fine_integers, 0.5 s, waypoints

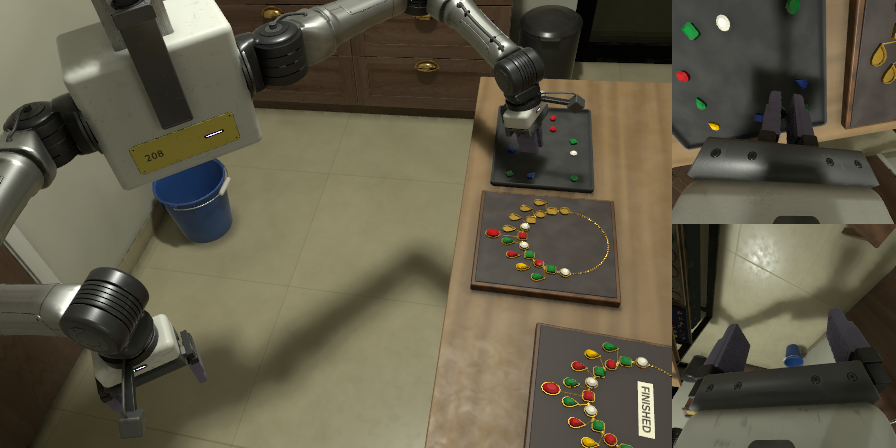R 603 -150 1054, 0 0 -100, 0 -100 0, 94. L 301 666 871, 22 14 -97, 52 -86 0, 11. Camera 1068 -1 1742, -65 18 -74, 40 91 -13
60281,-15049,105387,31414,-2,0,9400,30077,66559,87078,-29327,-8141,-3850,1135

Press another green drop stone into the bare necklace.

60281,-15053,105377,31416,1,-1,9400,41726,55552,87000,-28907,-9230,-3836,48
